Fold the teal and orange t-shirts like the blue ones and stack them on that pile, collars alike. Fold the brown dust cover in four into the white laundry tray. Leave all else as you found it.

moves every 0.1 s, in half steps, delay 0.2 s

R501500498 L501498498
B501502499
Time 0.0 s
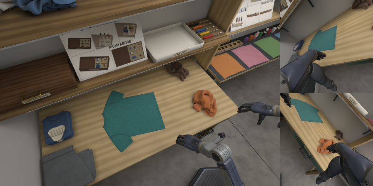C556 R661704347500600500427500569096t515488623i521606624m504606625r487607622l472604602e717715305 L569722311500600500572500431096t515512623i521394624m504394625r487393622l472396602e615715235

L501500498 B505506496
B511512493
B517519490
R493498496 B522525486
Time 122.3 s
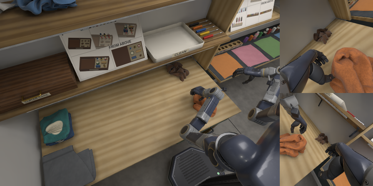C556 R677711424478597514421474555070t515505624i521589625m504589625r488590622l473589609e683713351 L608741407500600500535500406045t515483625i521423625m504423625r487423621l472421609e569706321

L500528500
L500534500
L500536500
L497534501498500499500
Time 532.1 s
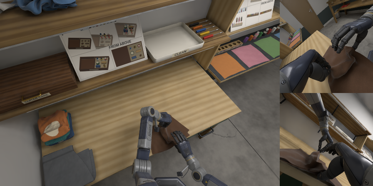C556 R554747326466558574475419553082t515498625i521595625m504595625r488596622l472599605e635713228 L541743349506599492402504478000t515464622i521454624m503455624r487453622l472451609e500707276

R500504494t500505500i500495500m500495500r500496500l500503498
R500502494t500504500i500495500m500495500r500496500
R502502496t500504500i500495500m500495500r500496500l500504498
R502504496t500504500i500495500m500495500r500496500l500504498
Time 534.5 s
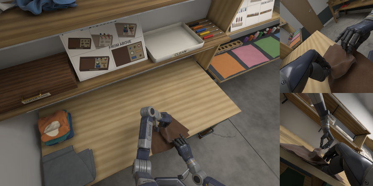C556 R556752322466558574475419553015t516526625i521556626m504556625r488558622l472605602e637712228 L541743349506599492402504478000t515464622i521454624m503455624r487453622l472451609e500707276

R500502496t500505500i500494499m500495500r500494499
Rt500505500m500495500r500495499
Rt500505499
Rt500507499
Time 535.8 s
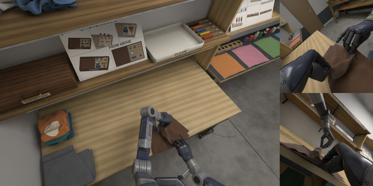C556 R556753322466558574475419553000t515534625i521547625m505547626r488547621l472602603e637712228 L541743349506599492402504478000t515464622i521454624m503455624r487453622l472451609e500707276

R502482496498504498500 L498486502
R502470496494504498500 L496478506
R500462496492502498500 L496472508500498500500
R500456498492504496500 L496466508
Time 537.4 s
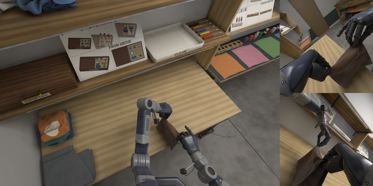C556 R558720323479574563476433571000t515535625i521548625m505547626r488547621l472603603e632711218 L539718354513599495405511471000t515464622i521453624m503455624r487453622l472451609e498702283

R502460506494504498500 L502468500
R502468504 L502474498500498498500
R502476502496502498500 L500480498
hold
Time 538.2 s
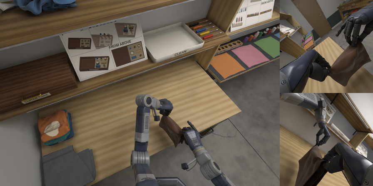C556 R559709325483579559477438575000t515535625i521548625m505547626r488547621l472603603e627714225 L540709355516599496406514468000t515464622i521453624m503455624r487453622l472451609e498700286

hold
hold
hold
hold
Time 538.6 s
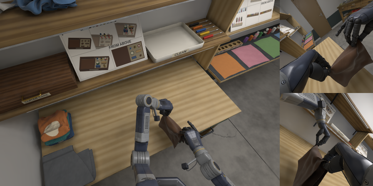C556 R559709325483579559477438575000t515535624i521548625m505547626r488547621l472603603e627714225 L540709355516599496406514468000t515464622i521453624m503455624r487453622l472451609e498700286

hold
hold
hold
hold
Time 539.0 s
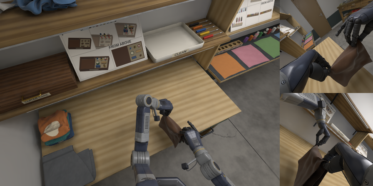C556 R559709325483579559477438575000t515535624i521548625m505547626r488547621l472603603e627714225 L540709355516599496406514468000t515464622i521453624m503455624r487453622l472451609e498700286

hold
hold
hold
hold
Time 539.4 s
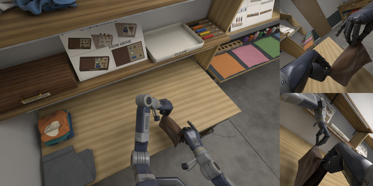C556 R559709325483579559477438575000t515535624i521548625m505547626r488547621l472603603e627714225 L540709355516599496406514468000t515464622i521453624m503455624r487453622l472451609e498700286

hold
hold
hold
R504492500500498500500 L500492498502496498500
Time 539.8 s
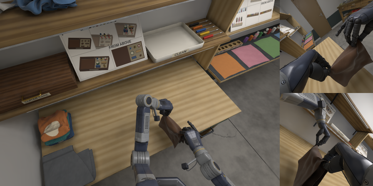C556 R559709325483579559477438575000t515535624i521548625m505547626r488547621l472603603e627714225 L540709355516599496406514468000t515464622i521453624m503455624r487453622l472451609e498700286

R508484504500496500500 L500484496504492496500
R512476506502492502500 L500478496506488494500
R514470508504490502500 L498472496506486492500
R518466510504488502500 L498468496506484492500
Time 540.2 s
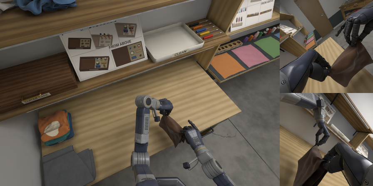C556 R560707326481579559476438575000t515535624i521548625m505547626r488547621l472603603e627714225 L540707354518598498408516465000t515464622i521453624m503455624r487453622l472451609e498701285

R518462512502488502500 L498466496508484490500
R518460512502488502500 L498466496508482490500
R518462512504486502500 L498466496508482490500
R518464512504486500500 L500466496508482490500
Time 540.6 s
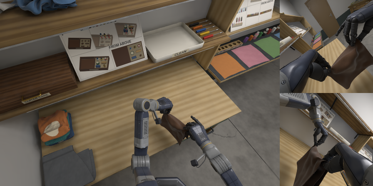C556 R563699329475577558470436571000t515535624i521548625m505547626r488547621l472603603e625715225 L539700354525597506414525455000t515464622i521453624m503455624r487453622l472451609e499703283

R516464510504488502500 L500466494508482490500
R516466510502488502500 L498468494508482488500
R516468510502486502500 L498468494508482488500
R512468510504486502500 L498470496508482490500
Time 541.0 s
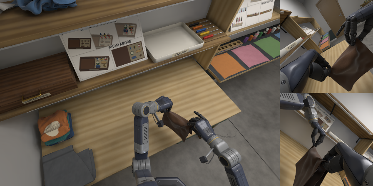C556 R567691332468575558464434566000t515535624i521548625m505547626r488547621l472603603e621716229 L539692354530594516424534445000t515464622i522453625m503455624r487453622l472451609e499705279

R512468510506488504500 L498470496508482490500
R512470510506488504500 L498472494510482490500
R512472508506488504500 L500470492512484492500
R510472508506488506500 L500472492514484492500
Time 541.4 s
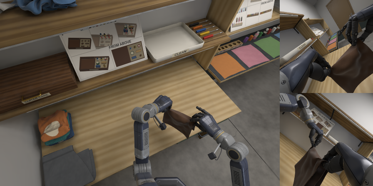C556 R569684335461573557459431560000t515535624i521548625m505547626r488547621l472603603e615717235 L539686354535590526435544438000t515464622i522453625m503455624r487453622l472451609e501708276

R510472510506488506500 L500472492514484490500
R510474510506488506500 L498474490512484490500
R510476510506488506500 L500474488512484492500
R508476510506488506500 L500476488514484492500
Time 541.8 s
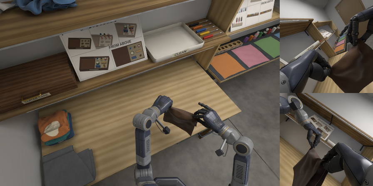C556 R571678337453568556457427553000t515535624i521548625m505547626r488547621l472603603e610717242 L539679353537584540446554435000t515464622i522453625m503455625r487453622l472451609e502710271

R508474508506488504500 L500476488514484490500
R508474508506490504500 L502474488512484490500
R508474508506490506500 L502474488512484490500
R510474508506488506500 L502474488514484492500
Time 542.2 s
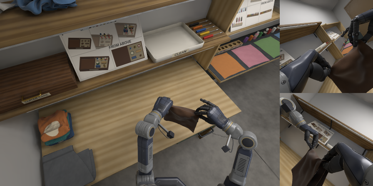C556 R573673339445564554455423545000t515535624i521548625m505547626r488547621l472603603e606716250 L539674352537577552458564435000t515464622i522453625m503455625r487453622l472451609e504713265

R510474508506488506500 L502474488514484492500
R508474508506488506500 L504474488514486492500
R508474508506490508500 L504474488514486492500
R510472506506490508500 L504474490516486492500
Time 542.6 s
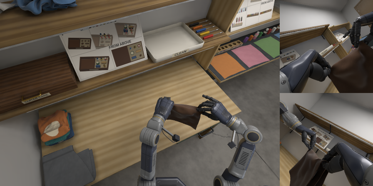C556 R574668341439560552455420539000t515535624i521548625m505547626r488547621l472603603e604715258 L539669350534570562469571437000t515464622i522453624m503455625r487453622l472451609e506715259

R510472506506490508500 L506472490518486494500
R508472506508492510500 L506472488518486496500
R508472506508492510500e490488528 L506470486518486494500
R508472506506492510500 L508470486518486494500
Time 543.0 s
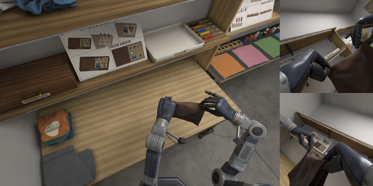C556 R576661344430553549457415531000t515535624i521548625m505547626r488547621l472603603e603712265 L540662349530559575481581444000t515464622i522453625m503455625r487453622l472451609e508716254

R508472506506492508500 L508472488516486496500
R508474506506492508500 L508474490516488496500
R508476504506492508500 L508474490516490496500
R506482502504494506500 L506480490512492496500
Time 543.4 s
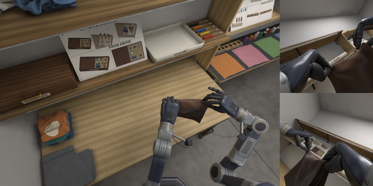C556 R577655345424545547462411524000t515535624i521548625m505547626r488547621l472603603e602710271 L541655347524548585489588454000t515463622i522453625m503455625r487453622l472451609e509717249

R504486500502496504500 L504486490508494498500
hold
hold
hold
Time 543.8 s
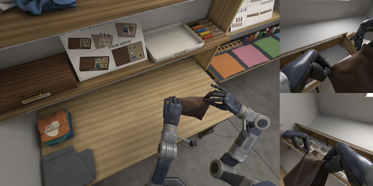C556 R579651346420541545465409520000t515535625i521548625m505547626r488547621l472603603e601708275 L542651345520540589493591460000t515463622i522453624m503455625r487453622l472451609e509717248

hold
L500498498
R498498498 L498498498
hold
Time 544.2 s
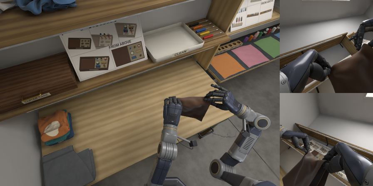C556 R578651346420541545465409520000t515535625i521548625m505547626r488547621l472603603e602708275 L542651345520540589493591460000t515463622i522453624m503455625r487453622l472451609e509717247

hold
hold
hold
hold
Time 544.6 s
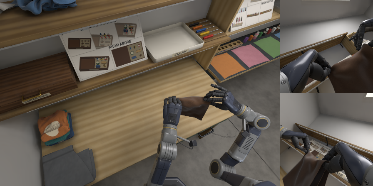C556 R578651346420541545465409520000t515535625i521548625m505547626r488547621l472603603e601708275 L542651345520540589493591460000t515463622i522453624m503455625r487453622l472451609e509717248

R500496498 L500496496
R500488498e498488500 L500486496e500488500
R500474496e498474498 L500474498e500474500
R498462496e500464498 L500462498e500462500
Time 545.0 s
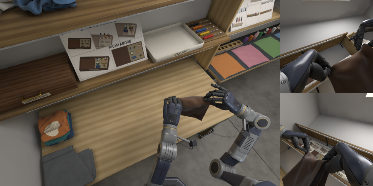C556 R578650346420541545465409520000t515535625i521548625m505547626r488547621l472603603e601708275 L542651345520541589493591460000t515463622i522453624m503455625r487453622l472451609e509717248

R498454496e500458502 L498454496e500458506
R500448498e500454508 L498448496e502456512
R500450498e500456508 L500450498e502458510
R500456498e500458502 L502456498e502458504
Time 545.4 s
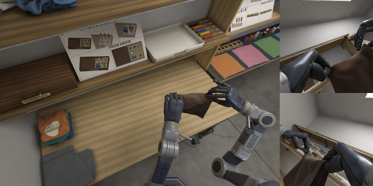C556 R578641346420541545465409520000t515535624i521548625m505547626r488547621l472603603e601700276 L542641345520540589493591460000t515463622i522453624m503455625r487453622l472451609e509710248

R500458496e500458500 L500458498e500460500
R500458496e500458500 L500458498e500458500
R500458496e500458500 L500458496e500458500
R500458498e500458500 L500458496e500460500
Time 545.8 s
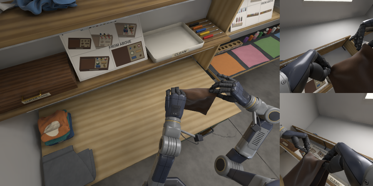C556 R578633346420541545465409520000t515535624i521548625m505547626r488547621l472603603e601691276 L542633346520541589493591460000t515463622i522453624m503455625r487453622l472451609e510700250

R500458498e500458500 L500460498e500460500
R500458498e500458502 L500458498e500460502
R500460498e500460500 L500460498e500460500
R500458496e500460500 L498458496e500460500
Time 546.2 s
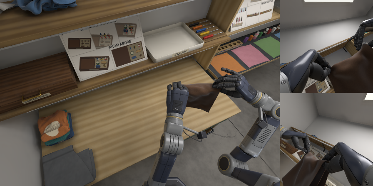C556 R578624346420541545465409520000t515535624i521548625m505547626r488547621l472603603e601682276 L542624345520541589493591460000t515463622i522453624m503455625r487453622l472451609e510691250

R500458496e498460500 L500460496e500460500
R500460496e498460500 L500460496e498460498
R498466498e500462494 L500466498e498460490
R498478498e500470490 L500476498e498468486
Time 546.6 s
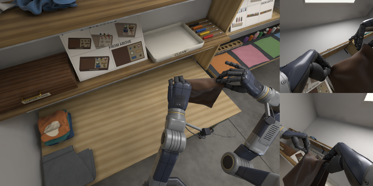C556 R578614346420541545465409520000t515535624i521548625m505547626r488547621l472603603e601673276 L542614345520541589493591460000t515463622i522453624m503455625r487453622l472451609e510682250

R500490496
hold
R500498498
hold
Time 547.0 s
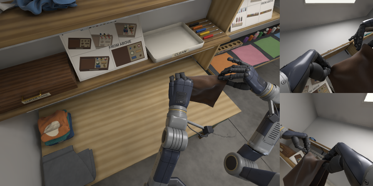C556 R578610346420541545465409520000t515535624i521548625m505547626r488547621l472603603e601667275 L542610345520541589493591460000t515463622i522453624m503455625r487453622l472451609e509676247

hold
hold
hold
hold
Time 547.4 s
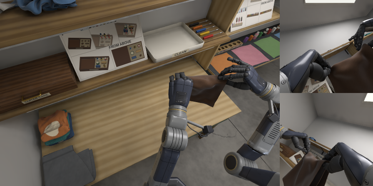C556 R578610346420541545465409520000t515535624i521548625m505547626r488547621l472603603e601667275 L542610346520541589493591460000t515463622i522453624m503455625r487453622l472451609e509676248

hold
hold
hold
hold
